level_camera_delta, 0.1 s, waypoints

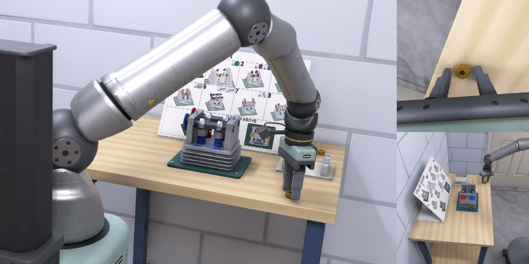R 265 526 1289, 0 100 0, -24 0 97, 41. Camera 545, 2 29 96, 100 -8 0

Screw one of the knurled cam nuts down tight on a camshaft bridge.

R500505500500501500460
